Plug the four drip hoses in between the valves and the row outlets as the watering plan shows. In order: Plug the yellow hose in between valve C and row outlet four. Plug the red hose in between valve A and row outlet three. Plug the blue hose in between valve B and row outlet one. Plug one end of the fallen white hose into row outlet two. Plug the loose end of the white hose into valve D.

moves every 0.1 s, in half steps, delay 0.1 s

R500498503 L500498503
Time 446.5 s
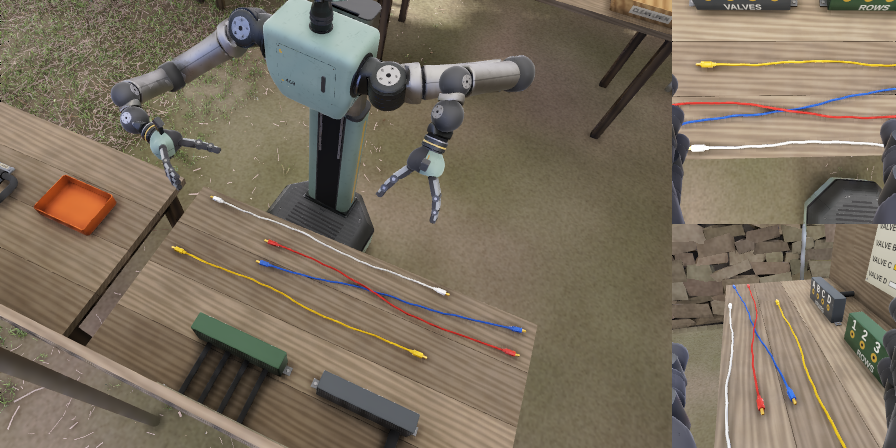C560 R418745437581506441442492419126t500425645i523574647m500574647r477574647e376769548 L561732402470574439412502547126t500576645i523426647m500426647r477426647e636701491

Li500498499r500498499
Li500490495r500490495
Li500486493r500486493
Li500481489r500481489
Li500485491r500485491
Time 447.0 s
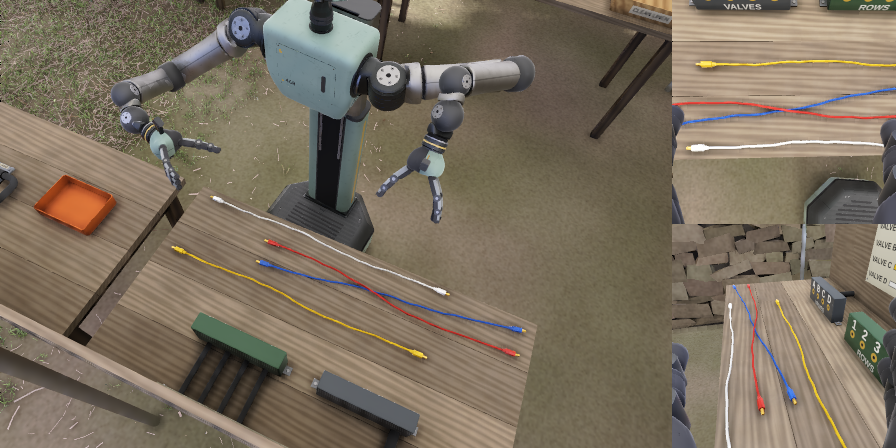C560 R418745437581506441442492419126t500425645i523574647m500574647r477574647e376769548 L561732402470574440412502547126t500576645i523415641m500426647r477415641e636701491

Li500488492r500488492
Li500491493r500491493
Li500494495r500494495
hold
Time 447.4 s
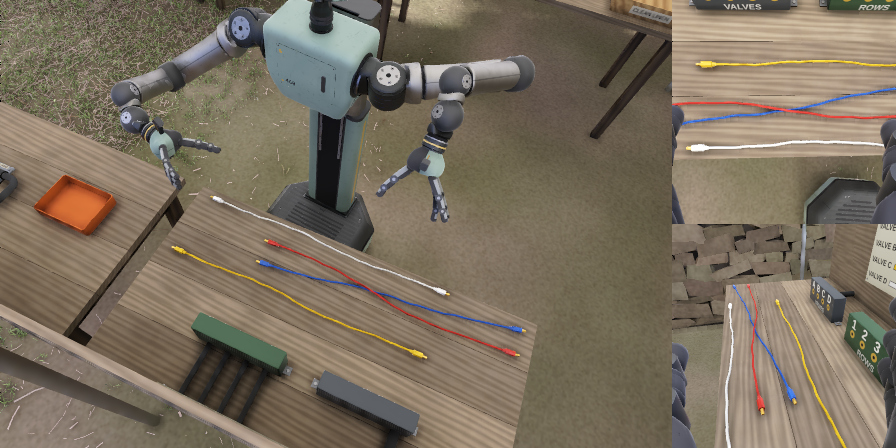C560 R418745437581506441442492419126t500425645i523574647m500574647r477574647e376769548 L561732402470574440412502547126t500576645i523400631m500426647r477400631e636701491

Ri500503499r500503499
Ri500511495r500511495
Ri500520489r500520489
Ri500519489r500519489
Ri500516489r500516489
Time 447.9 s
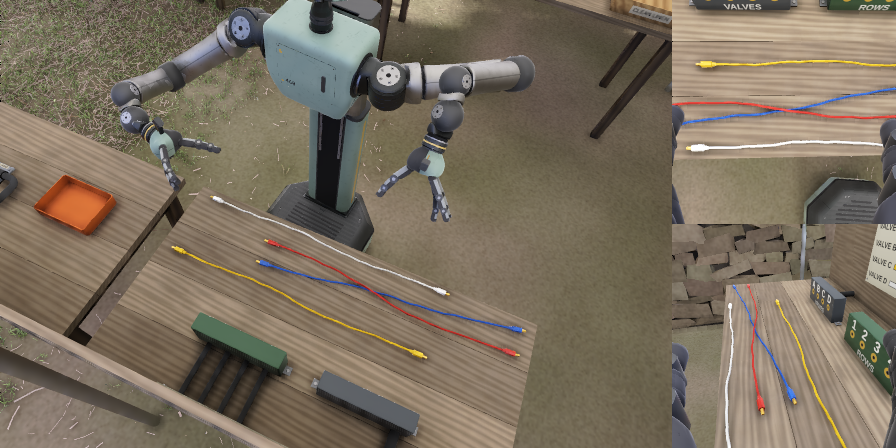C560 R418745437581506441442492419126t500425645i523584642m500574647r477584642e376769548 L561732402470574440412502547126t500576645i523398629m500426647r477398629e636701491

Ri500511491r500511491
Ri500507494r500507494
hold
hold
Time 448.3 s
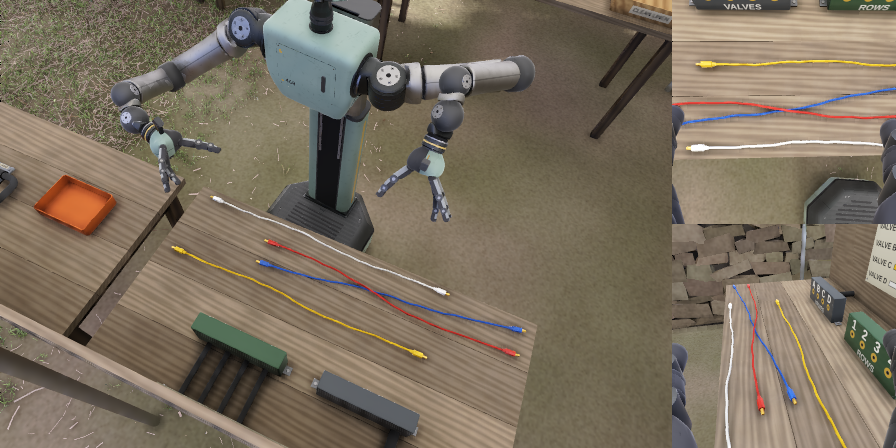C560 R418745437581506441442492419126t500424645i523601630m500574647r477601630e376769548 L561732402470574440412502547126t500576645i523398629m500426647r477398629e636701491

R500494503 L500494503
R500484503e500486500 L500484503e500486497
R500470503e500470500 L500472503e500470500
R500458503e500460497 L500458503e500460497
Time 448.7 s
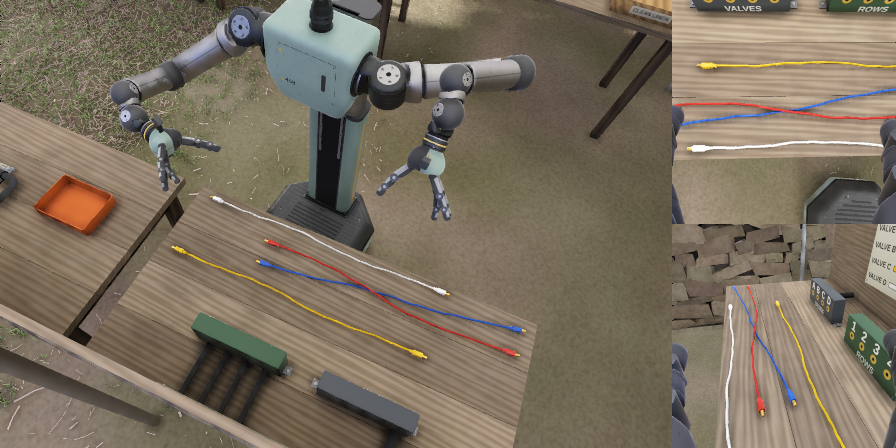C560 R418742437581506441442492419126t500424645i523602629m500574647r477602629e376768547 L561730402470574440412502547126t500576645i523398629m500426647r477398629e636700491

R500450503e498458496 L502448504e500458494
R501452501e500458497 L501452501e498458496
R501458501e500460497 L500458503e500458497
R500458503e500460500 L500458503e500458497
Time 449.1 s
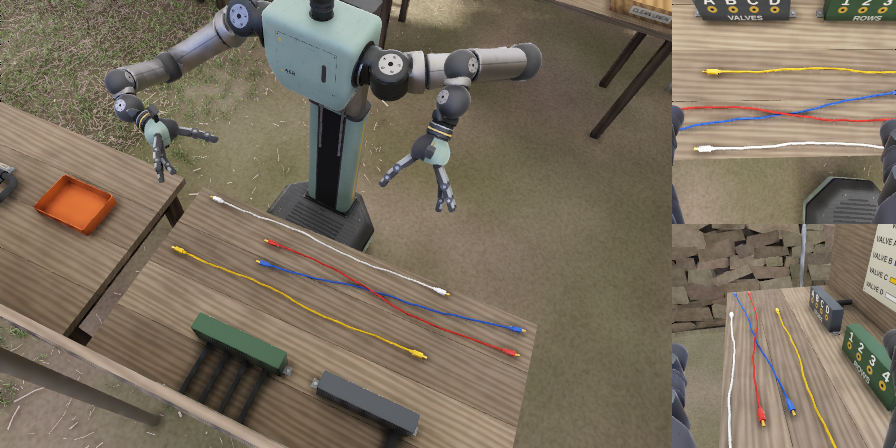C560 R418732437581506441442492419126t500424645i523602629m500574647r477602629e376759547 L561720402470574440412502547126t500576645i523398629m500426647r477398629e636691490

R500458503e500460500 L500458503e500460497
R502460504e500460500 L500460503e500460497
R502460504e500460500 L500460503e501460499
R500460503e500460500 L500460503e500460500
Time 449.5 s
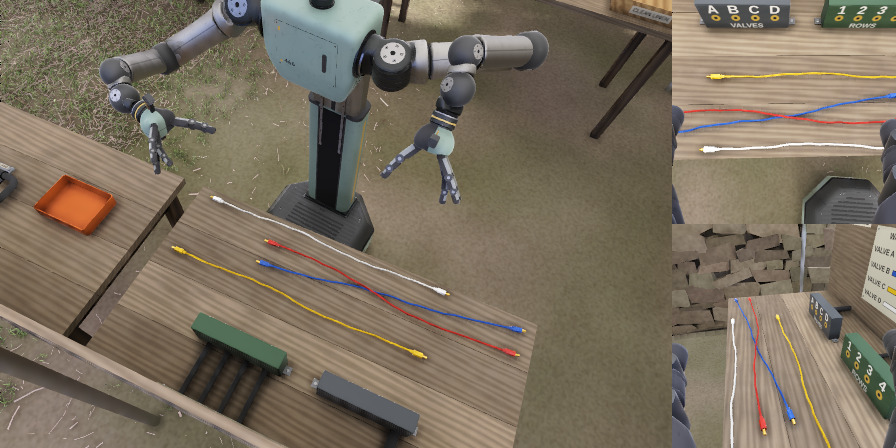C560 R418723437581506441442492419126t500424645i523602629m500574647r477602629e376750547 L561711402470574440412502547126t500576645i523398629m500426647r477398629e636682490

R500460503e501460499 L500460503e500460500
R500460503e501460499 L500460503e500460497
R500462503e500460500 L500462503e501462499
R500472503e503464503 L500472503e501466501
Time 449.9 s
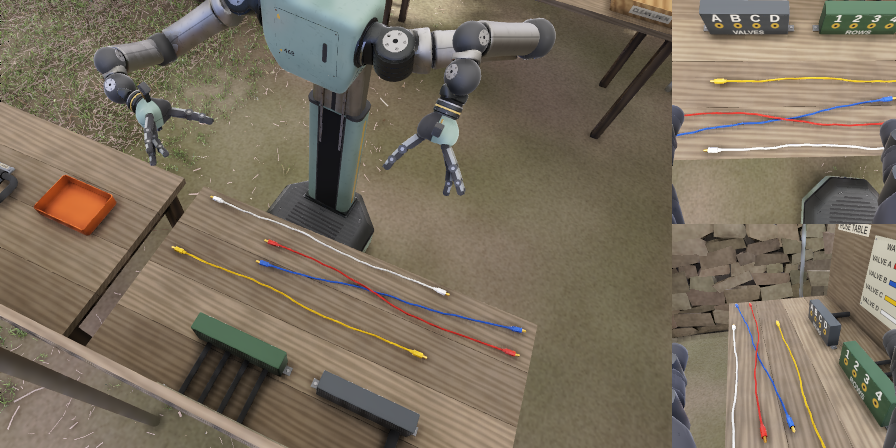C560 R418715437581506441442492419126t500424645i523602629m500574647r477602629e376741547 L561702402470574439412502547126t500576645i523398629m500426647r477398629e636673490

Re501478501 L503486503e501480501
hold
L500498503
hold
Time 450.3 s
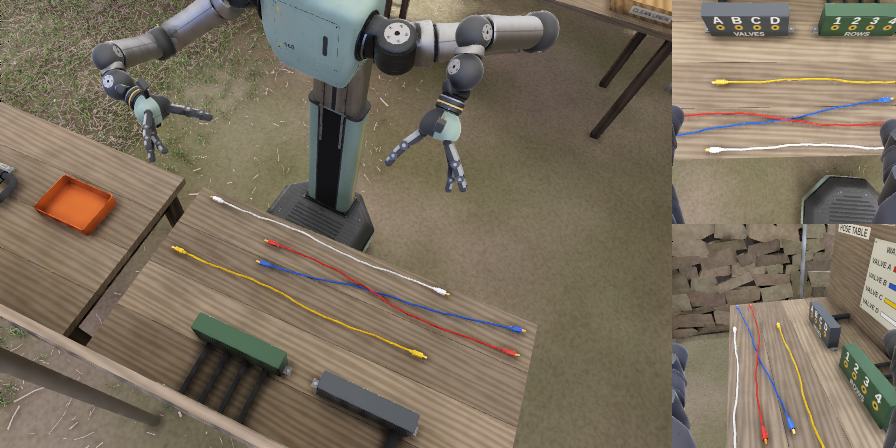C560 R418713437581506441442493419126t500424645i523602629m500574647r477602629e376736548 L561700402470574440412502547126t500576645i523398629m500426647r477398629e636669491

hold
hold
B501504500
B502511500
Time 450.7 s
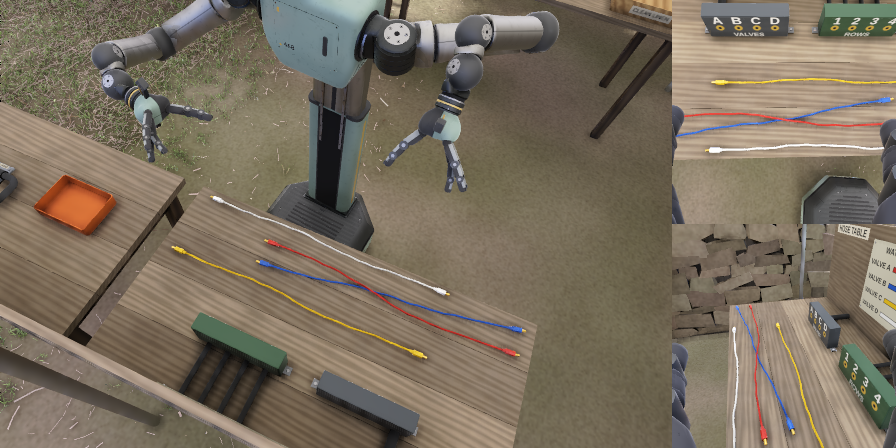C560 R418712437581506441442492419126t500424645i523602629m500574647r477602629e376736548 L561700402470574440412502547126t500576645i523398629m500426647r477398629e636669491

B504521500
B506530500
B508539499
B510546499
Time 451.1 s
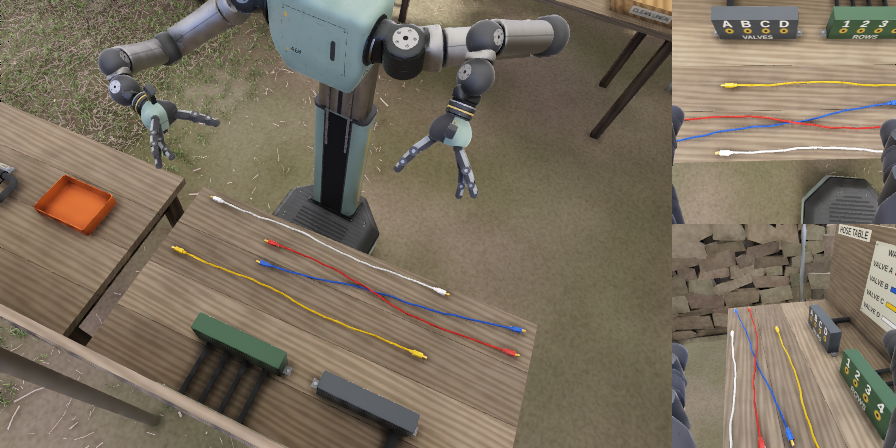C560 R425712431581506441442492419126t500424645i523602629m500574647r477602629e383736542 L568699396470574439412503547126t500576645i523398629m500426647r477398629e643669485

B511552500
B512557500
B512561499
B513564499
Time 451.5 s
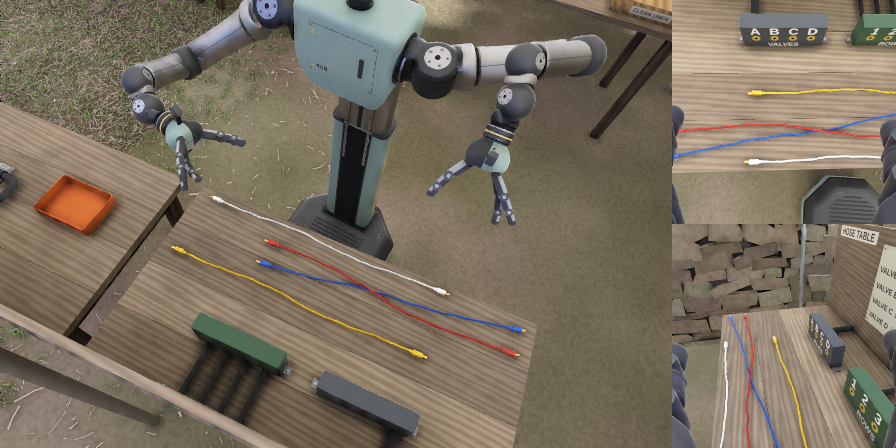C560 R443712415581506441442492419126t500424645i523602629m500574647r477602629e400736527 L587700379470574440412503547126t500576645i523398629m500426647r477398629e660669470

B514566500
B514565500
R503498500 B513564499
B512560499
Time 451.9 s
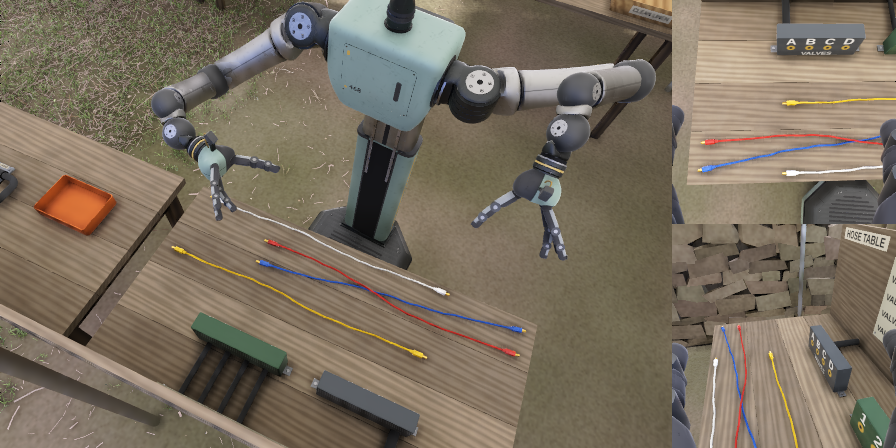C560 R466712395581506441442492419126t500424645i523602629m500574647r477602629e422736508 L609700359470574440412502547126t500576645i523398629m500426647r477398629e682669451

B511557500
B510551500
B509545499
B508537499
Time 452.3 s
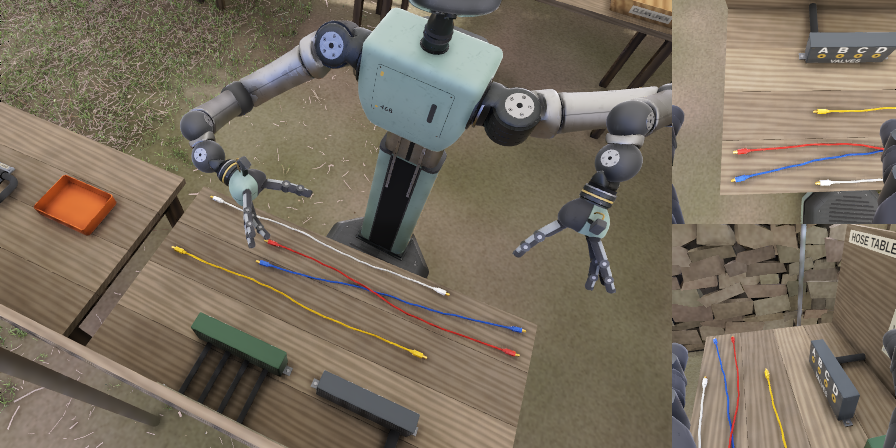C560 R485712379580507441441492419126t500424645i523602629m500574647r477602629e442737492 L628700343470574440412502547126t500576645i523398629m500426647r477398629e702669434

B506529500
B505520500
B503511500
hold
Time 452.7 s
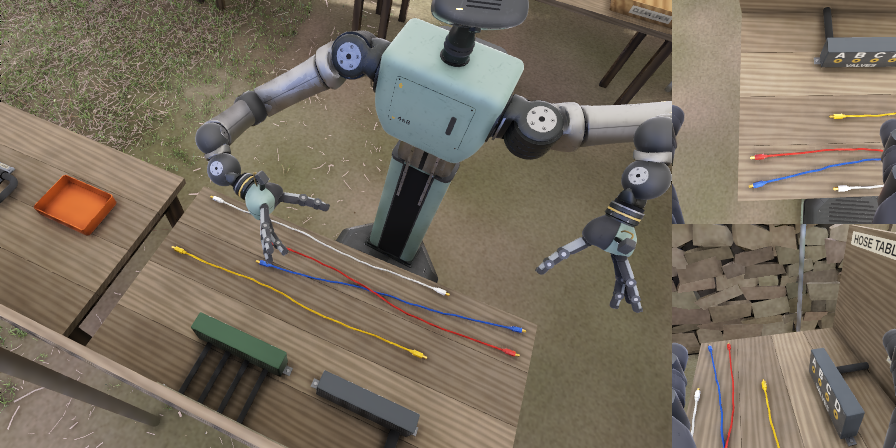C560 R494712371580507441441492419126t500424645i523602629m500574647r477602629e452736483 L637700335469574440412502547126t500576645i523398629m500426647r477398629e712669424

hold
hold
hold
L504500498
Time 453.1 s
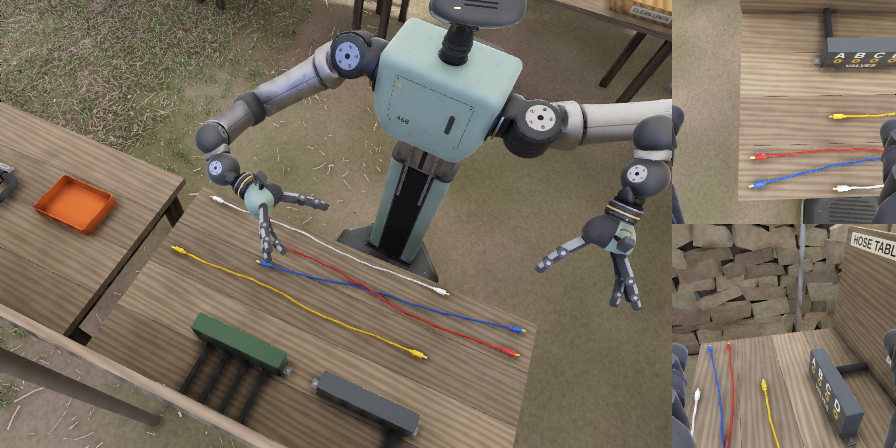C560 R493712372580506441441492419126t500424645i523602629m500574647r477602629e453736482 L636699336470574440412503547126t500576645i523398629m500426647r477398629e712669424

hold
hold
hold
hold
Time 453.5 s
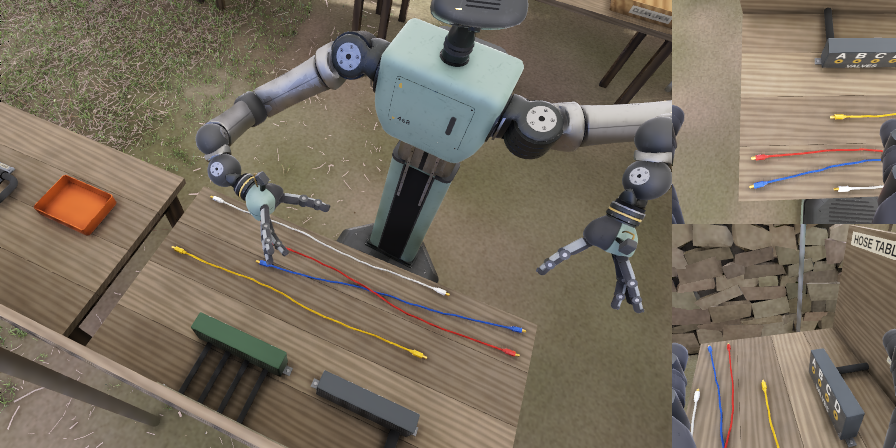C560 R494712371580506441441492419126t500424645i523602629m500574647r477602629e453736482 L637700335470574440412502547126t500576645i523398629m500426647r477398629e712669424

R499500504494496503500t500501500m500499500 L497506503503500506500t500499500m500502500
R499500501490492507500t500505500m500495500 L499516499509498511500t500495500m500505500
R500502497486488512500t500508500m500492500 L498526496515496519500t500492500m500508500
R498504496482484516500t500510500m500491500 L497536494521496525500t500490500m500509500
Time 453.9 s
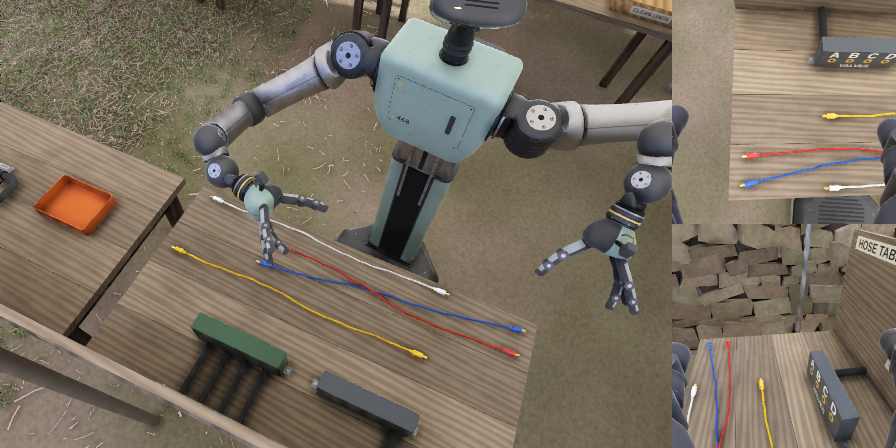C560 R493712371583507444445486418124t500428645i523602629m500570647r477602629e452735481 L636702335466575443412495546124t500572645i523398629m500430647r477398629e713670424

R498508496478480518500t500510500m500490500 L494542495522496529500t500490500m500510500
R498510496477480522500t500509500m500490500 L491548495524494530500t500491500m500510500
R497512494475482524500t500507499m500489499e479454470 L491550495525492532500t500493500m500511500
R497516494476482526500t500506499m500489499e478444477 L488554495527492533500t500494500m500511500
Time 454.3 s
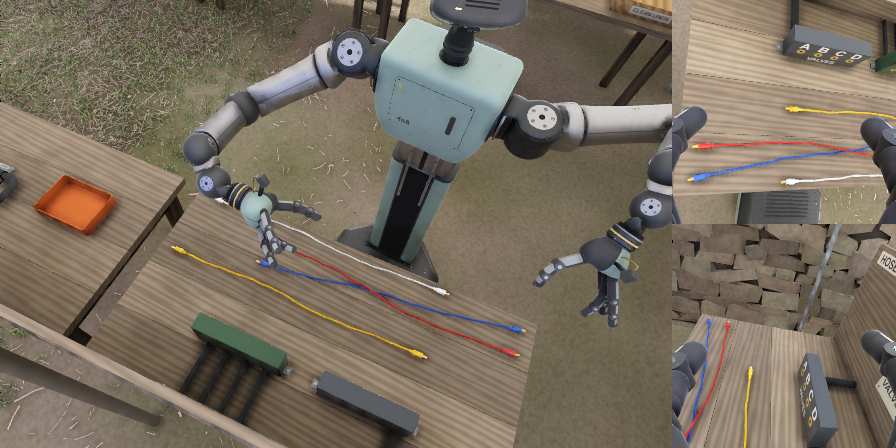C560 R493715370588511454460465415100t500439646i523602629m500557647r477602629e449728474 L634712333451575455414468539100t500561646i523398629m500443647r477398629e713673425

R496520496474484528500t500506500m500489500e479446478 L486556495527490533500t500494499m500511500
R494522495474486531500t500507500m500490500e482446481 L483558495525490532500t500493499m500511500
R491530495474486531500t500508500m500489500e484448482 L479558494527488530500t500492499m500511500
R486534495474486534500t500509500m500489500 L474562495527486530500t500492500m500512500
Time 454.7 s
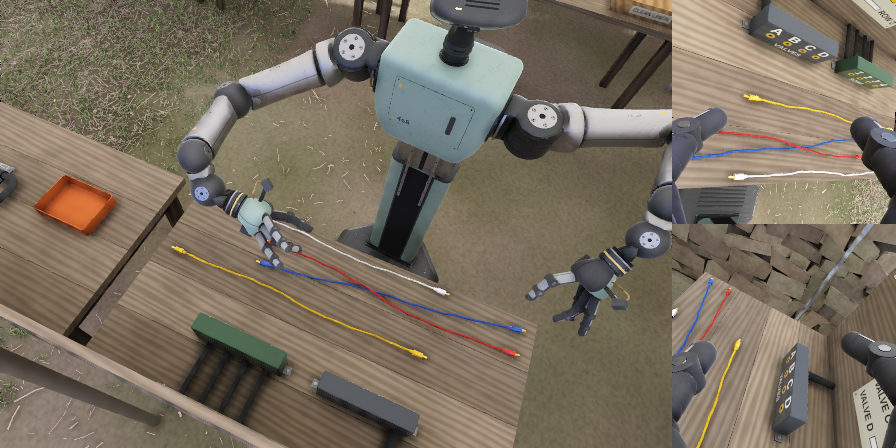C560 R492720368590522462481442421081t500446645i523602629m500544646r477602629e444717470 L630725332436569465423441524080t500554645i523398629m500456647r477398629e714677423

R483540495475486536500t500509499m500488500 L470566497527486530500t500491500m500512500
R480546498473486538500t500509499m500488500e493456490 L466566496527486527500t500491500m500512500
R476552502473486541500t500509500m500488500e490458493 L460570496528484526500t500491500m500512500
R469558504475486542500t500509500m500488500e494468495 L456576497529482524500t500491500m500511500
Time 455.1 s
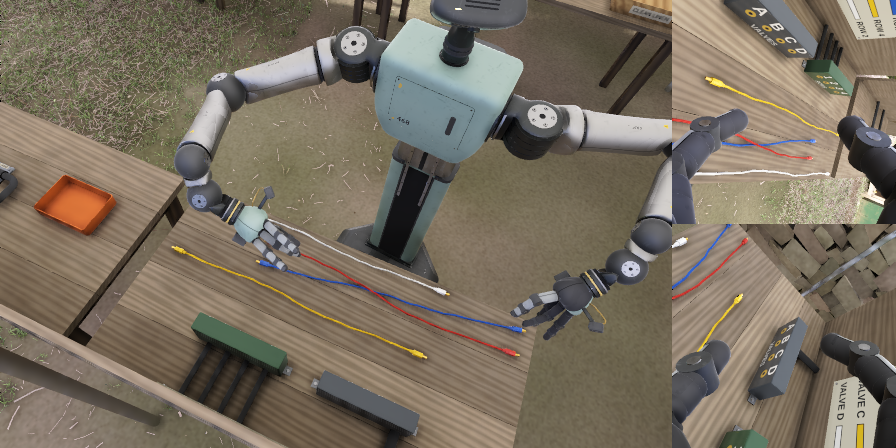C560 R488730367585539465507426434057t500456645i523602629m500530647r477602629e442707467 L622740330425560472437422501057t500544645i523398629m500470647r477398629e714681418

R465564506476484541500t500510500m500495500 L450578498529482522500t500490500m500506500
R459568509478482542500t500511500m500495500 L443580497530484517500t500489500m500504500
R454572512479480543500t500512500 L439580498530484512500t500489500
R451574515482480543500t500512500m500498500 L438578500530484503500t500488500
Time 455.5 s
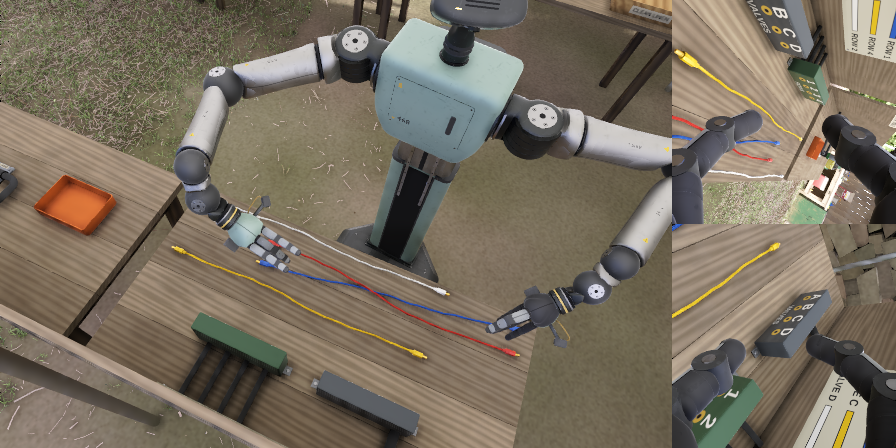C560 R480745368574558466538422450038t500467645i523602629m500522647r477602629e441702466 L611758329420555475451417475037t500534645i523398629m500478647r477398629e712685405

R446574521485478543500t500504499m500492498 L435576503532486494500t500495499m500508498
R443574523489474541500t500517494i500497503m500472488r500497503 L434570504532488489500t500483494i500503503m500528488r500503503
R439574525492472541500t500502500i500501500m500501500r500501500 L438564502532490480500t500498500i500500499m500499500r500500499
R437574527495470541500t500500501m500505502 L444558505532492475500t500497500i500500499m500497501r500500499
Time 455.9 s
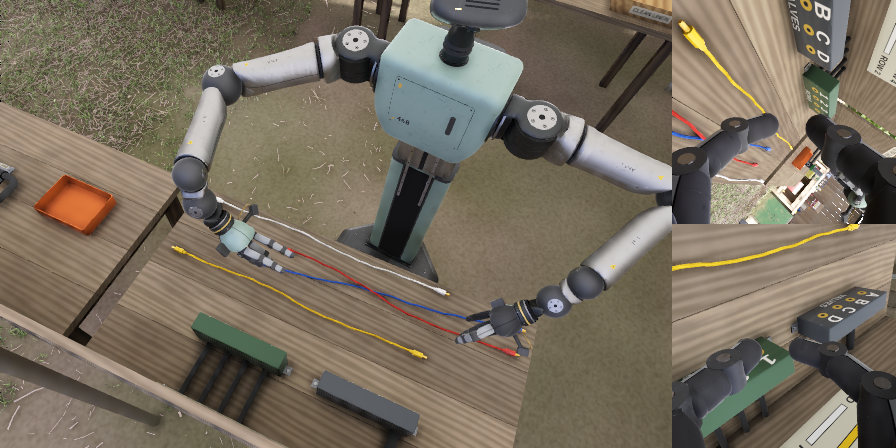C560 R467763371558576471569435468008t500479643i523601630m500505641r477601630e441699465 L597775329425564482451428450009t500521643i523399630m500494642r477399630e704689386

R436570531499468540500t500498502m500515505e505474480 L449550505529492469500t500502502m500485505
R435568532500466538500e505474474 L455546505526494466500i500498499r500498499e424508411
R435562532501466537500 L461540504523494464500i500500501r500500501e416500414
R436562534506466535500 L465536506520494461500i500500501r500500501
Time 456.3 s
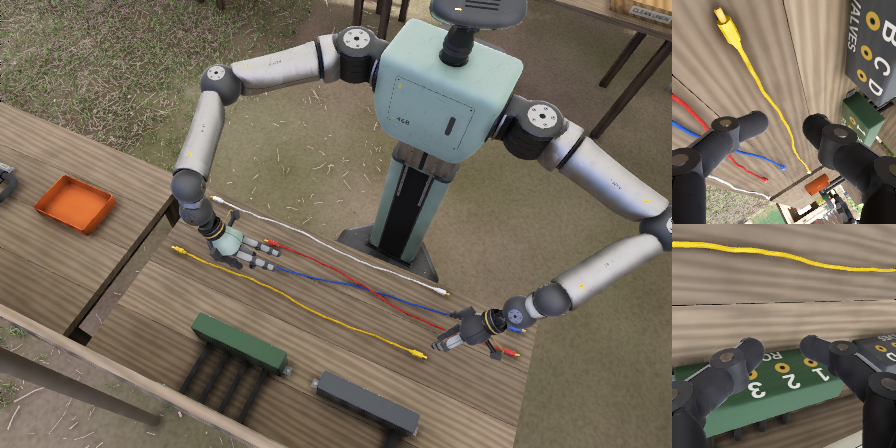C560 R452779378539590482590459489023t500478644i523601630m500519646r477601630e441696461 L587787329443582494440454435023t500522645i523397628m500481646r477397628e690693367

R439556534510464534500 L468534508515494460500
R442550533511462532500 L471532508511494459500
R442546533514462532500 L475530509508494459500i500499499r500499499
R445542533515462531500 L478528509505494459500
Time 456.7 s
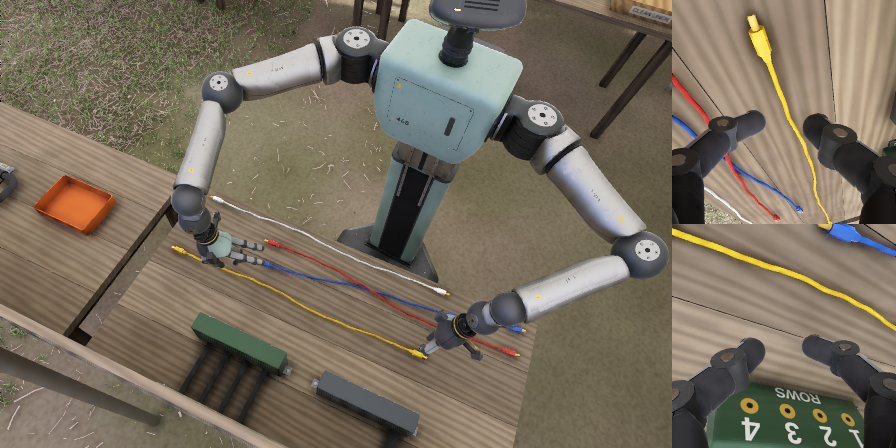C560 R438792385519598497597482513024t500478644i523601630m500520646r477601630e443695455 L580795331471596502433481428024t500522645i523399631m500480646r477399631e669693350

R450538533517462529500 L479528511501492457500
R450534533518462528500 L482528511498492458500i500498498r500498498
R452532532520462529500 L485526510493492458500
R455528531521464527500 L485526510489490459500
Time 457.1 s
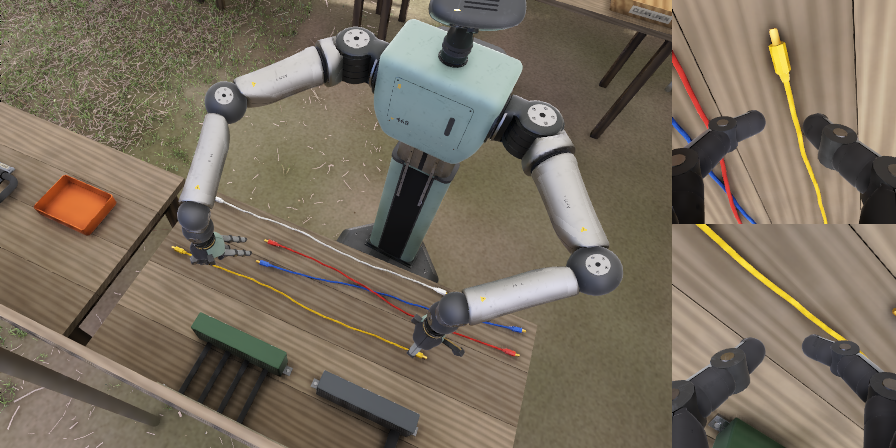C560 R426801392496599512591499541024t500478644i523601630m500520646r477601630e446696448 L577801332502600501435502424024t500522645i523399631m500480646r477399631e642694341

R459524530522464526500 L485524513486488462500e366510501
R459522530525464526500 L488522513483486462500e363500512
R462520530525464526500 L489518512480484465500e359500522
R464518530526464524500 L490518510479482467500e364504535
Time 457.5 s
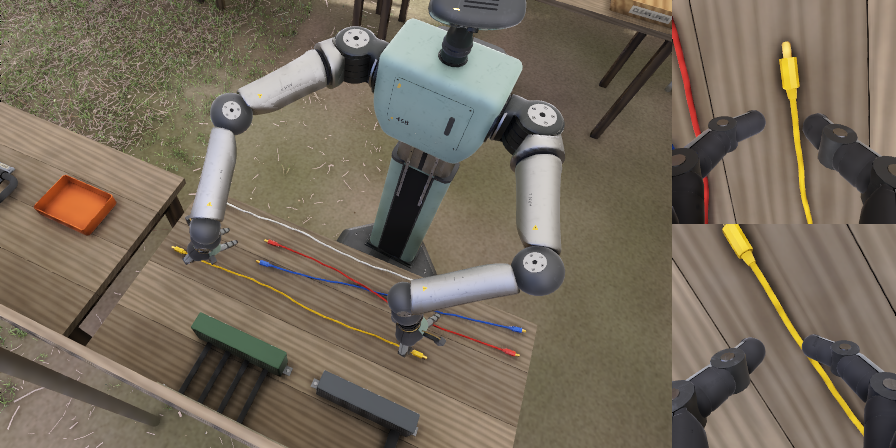C560 R415807399472593525576506565024t500478644i523601630m500520646r477601630e450698441 L574807334531595492445511417024t500522645i523399631m500480646r477399631e614695341

R466514528526466524500 L492516509476480470500e373508546
R468510525526466524500 L492514509475480474500e382514554
R475508524525470523500 L495512509479482478500e404522553
R481504521521476519500e521530484 L496508507484484482500e424526547
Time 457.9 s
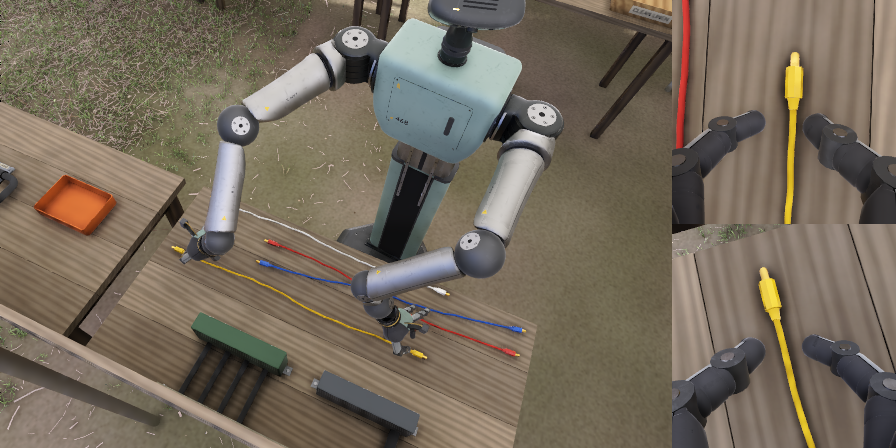C560 R407810405449580532555502583024t500478644i523601630m500520646r477601630e455702435 L572810335552583482460506409024t500522645i523399631m500480646r477399631e587696350

R486502515515482514500e511528494 L499506504487488488500
R492500509510488510500e510522495 L500502503491494492500
R499500507 L503500503496498496500
R503498503 L503500503
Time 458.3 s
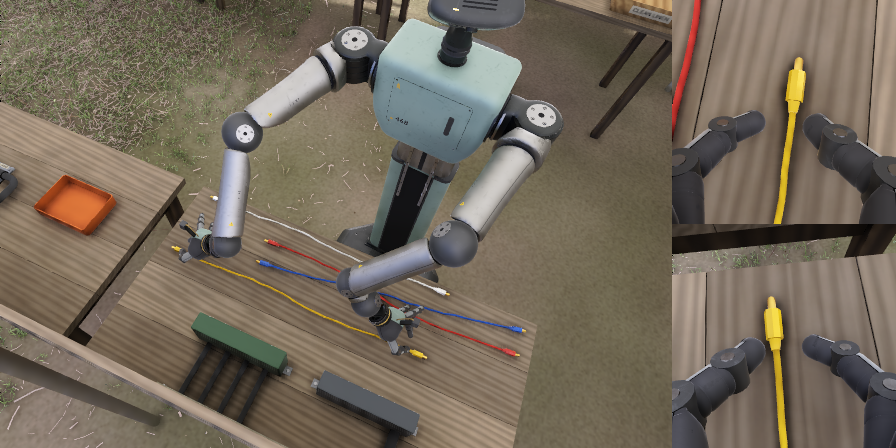C560 R403811408438571533545498589024t500478644i523601630m500520646r477601630e457706434 L572811336561577480467501405024t500522645i523399631m500480646r477399631e576701358

hold
hold
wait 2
R504496501 L504498501
R506494503 L506496503
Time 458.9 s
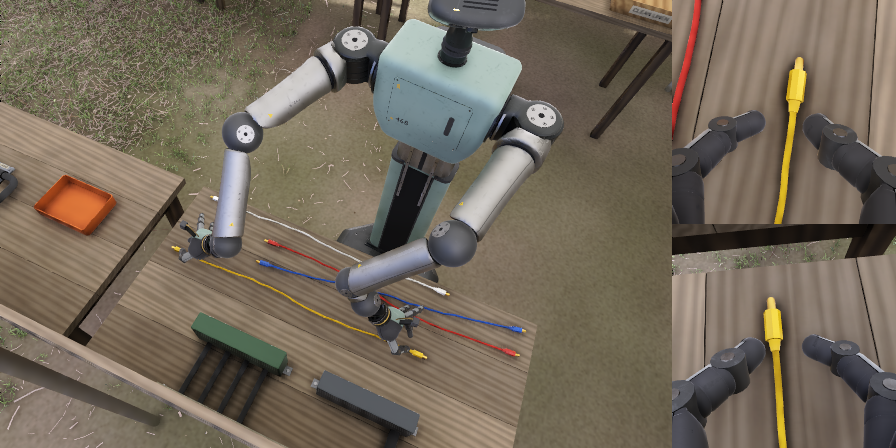C560 R403811408438571533545498589024t500478644i523601630m500520646r477601630e457707434 L572811336561577479467501405024t500522645i523399631m500480646r477399631e575702358

hold
R503496503 L504498501
hold
hold
R490506502 L515506492500498500500
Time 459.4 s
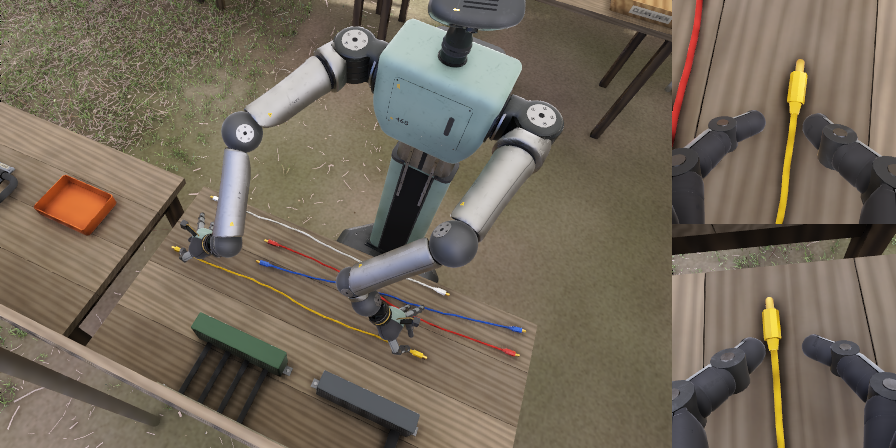C560 R404811408438571533545498589024t500478644i523601630m500520646r477601630e456706434 L572811336561577479467501405024t500522645i523399631m500480646r477399631e576701358

R478514504 L528514482
R475522507501502501500e514540502 L533522479
R476528508 L533528482499500501500
R485532510500502500500 L526534489
